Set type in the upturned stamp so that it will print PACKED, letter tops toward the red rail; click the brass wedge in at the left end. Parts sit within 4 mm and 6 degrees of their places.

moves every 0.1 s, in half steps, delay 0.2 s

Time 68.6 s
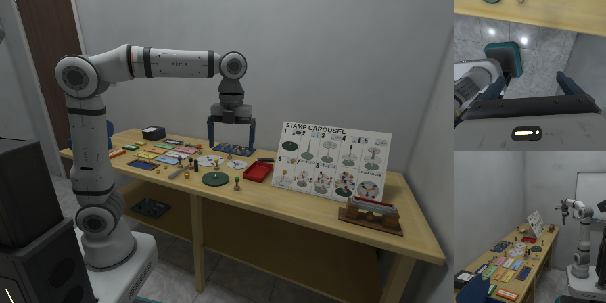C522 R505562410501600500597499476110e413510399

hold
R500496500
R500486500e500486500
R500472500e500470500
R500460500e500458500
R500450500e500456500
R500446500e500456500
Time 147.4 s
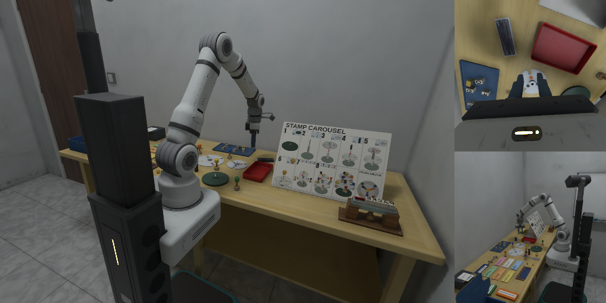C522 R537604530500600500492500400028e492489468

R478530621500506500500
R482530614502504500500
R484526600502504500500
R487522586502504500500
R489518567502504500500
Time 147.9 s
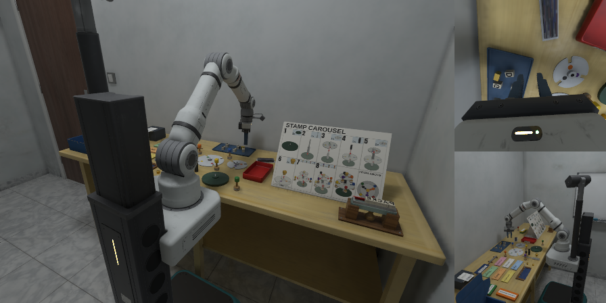C522 R531611561500600499487499401028e494504489

R493512549
R495506527
R499502512
hold
hold
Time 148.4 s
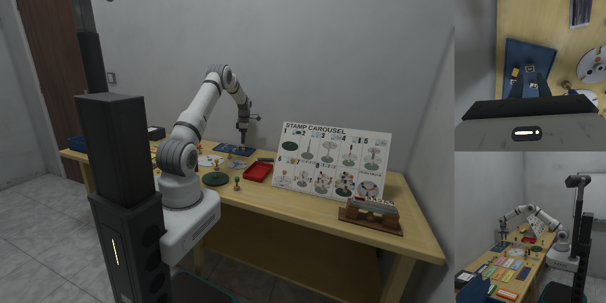C522 R528615575500600500485500401028e494515499

R500500498
hold
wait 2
R500502500500502500500
R500504498
R500514498
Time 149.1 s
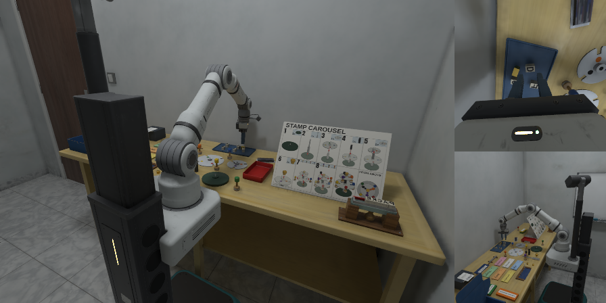C522 R528615575500600500485500401028e494515499

R500522498
R498534498
R498538500
R500536500
R500528500
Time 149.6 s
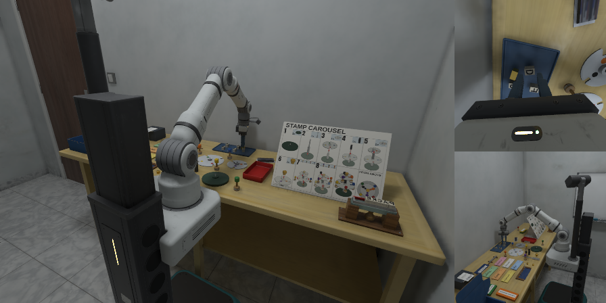C522 R528620575500600500484500401028e494517500

R500516500500502500500
R500508500
hold
hold
hold
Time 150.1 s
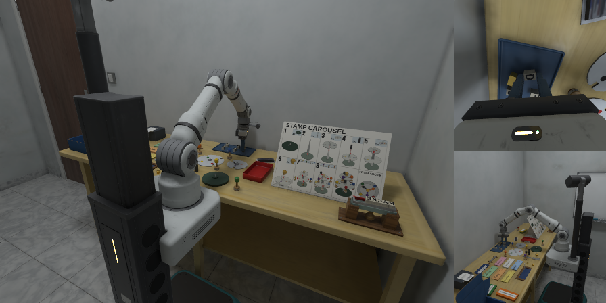C522 R528626575500600500484500401028e495520502

R500500500500500500472
hold
hold
hold
R500494500
R498484500
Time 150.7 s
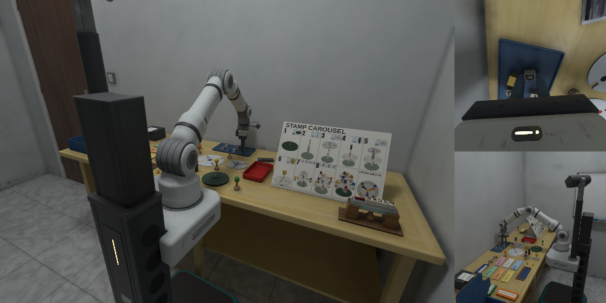C522 R528626575500600500484500401023e495520502

R500470500
R501460494
R504452481
R508446463500498502500
R514444440
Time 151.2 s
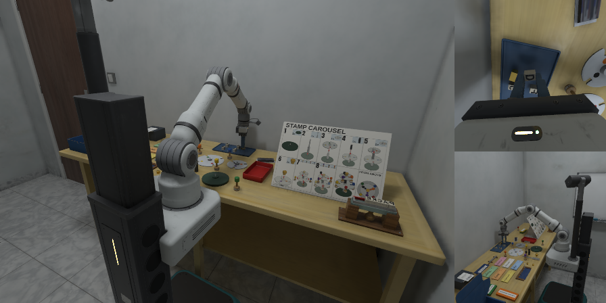C522 R528619574500600500484500401023e494517501

R518446422500496500500
R520448405
R523450393498496500500
R528454383498496500500
R529460376498496500500
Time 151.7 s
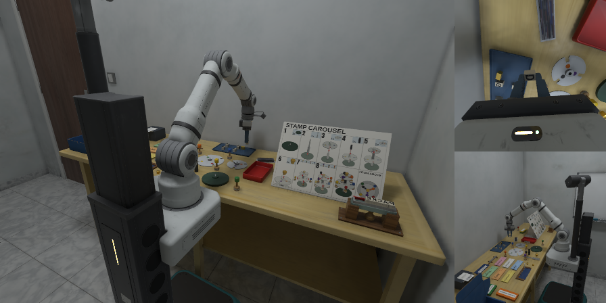C522 R532606555500600501486501401023e493502487

R529466374
R531470374500498500500
R535474374
R537478374
R541484375498502500500
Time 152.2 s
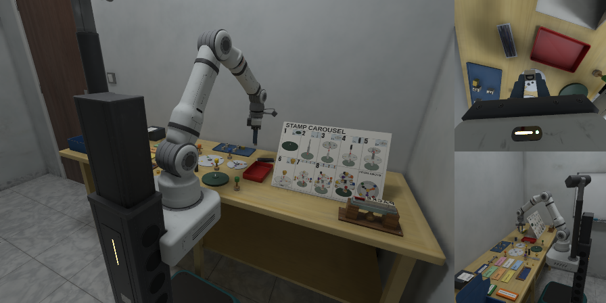C522 R540596523500600501489501401023e491488465

R545488375
R552492376498504500500
R558496377498506500500
R564502383498508500500
R571506386498510500500
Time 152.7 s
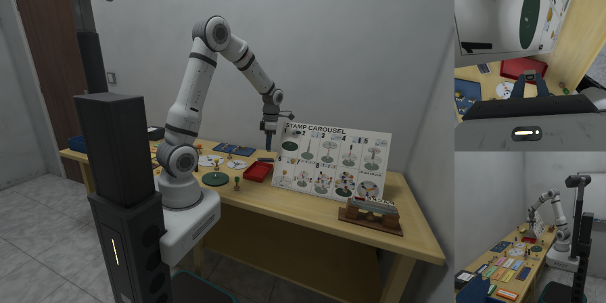C522 R551593490499600501487501401023e490481447

R577510390498512498500
R583512393498512498500
R588514396500512498500
R592516400500514500500
R595518404498514500500
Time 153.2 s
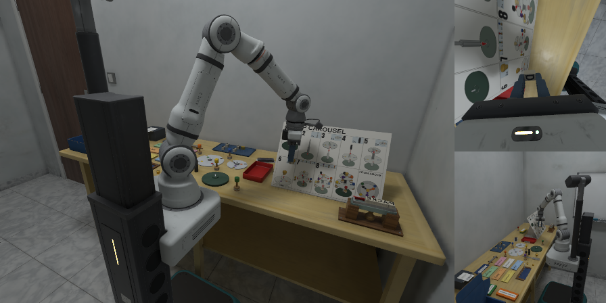C522 R570595461500600500477500403023e497482439

R597518406498514500500
R595518410498514498500
R594518414500514498500
R588516421500512498500
R581514427500512500500
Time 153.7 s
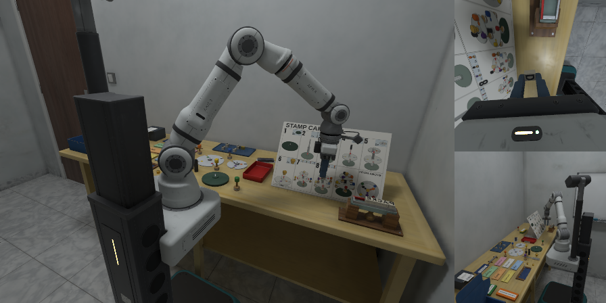C522 R594599436499600500465500406023e514490431

R572512436498510498500
R561510447498508498500
R546508459500506500500
R531504471500504500500
R518502482
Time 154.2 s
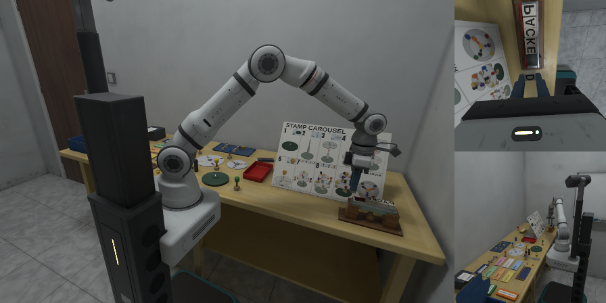C522 R613602419499600500457500410023e529502423

hold
hold
hold
hold
hold
hold
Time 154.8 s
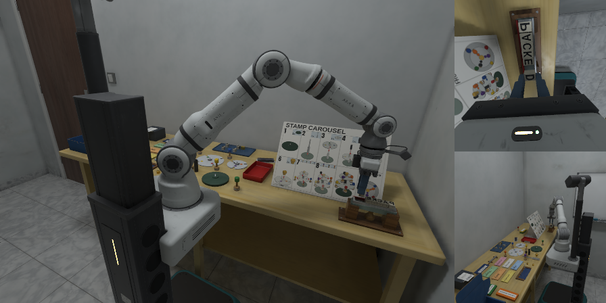C522 R616603416499600500456500410023e533505421

hold
R502500500
R502502500
R504506498
R504510498
R504514498
R504518500500502498500
R502520500
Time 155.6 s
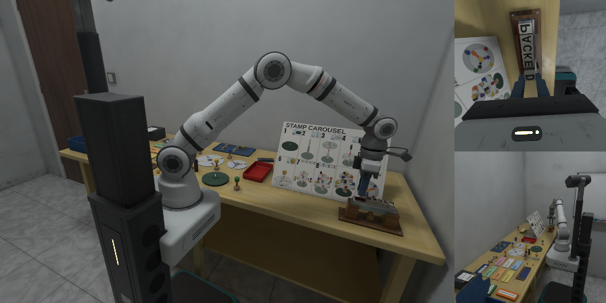C522 R617604416499600500456500410023e534506421

R500520500
R500516500
R500512500
R502508498
R504506498
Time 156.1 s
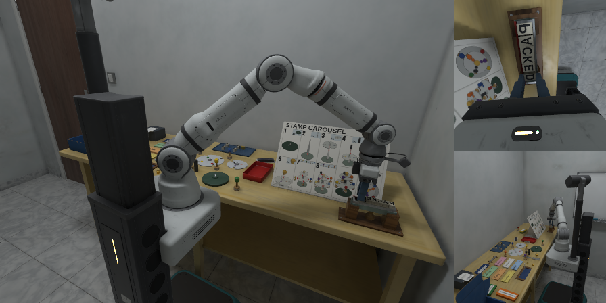C522 R617609416500600500455500411023e535508421

R504504498
R504504498
hold
hold
hold
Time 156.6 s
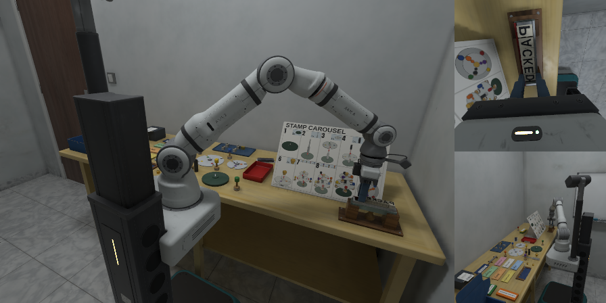C522 R618609415500600500455500411023e536509421

R500500500
hold
hold
R500500500
R500500500500500500510
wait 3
R498492500
R496472502
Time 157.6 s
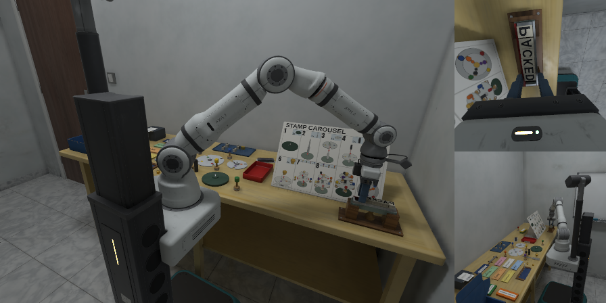C522 R618610415500600500455500411033e536509421

R489452511
R473440529500498500500
R453440547500496502500
R434446565500494500500
R420456579500494500494
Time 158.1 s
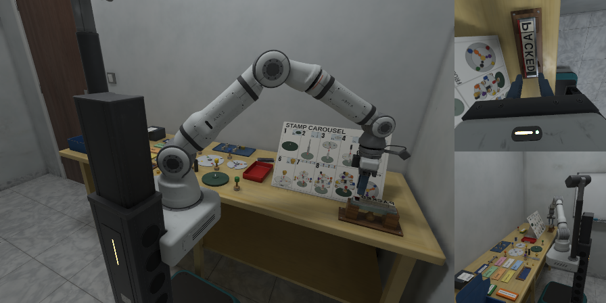C522 R615601418500600500455500410033e531504422

R410466588500492500500
R407478590502490502500
R405488592502488502500
R403496592500488502500
R403502594500488500500
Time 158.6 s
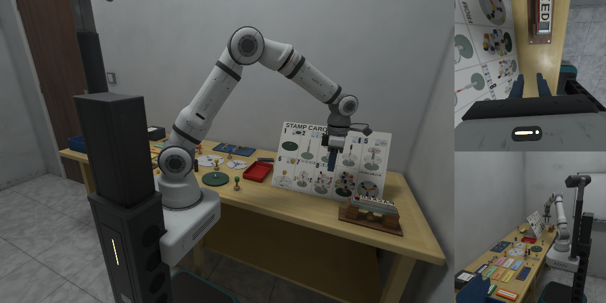C522 R595591438501600500462500408027e513489431

R405506594500490500500
R407510596500492502500
R412512600500492502500
R416514603
R421516607
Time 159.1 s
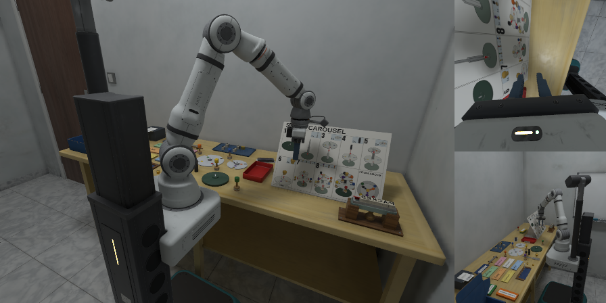C522 R570591463501600500471500404027e496482438

R427518610
R435520615502502502500
R444522620502506502500
R452522624500510500500
R459524627500512500500
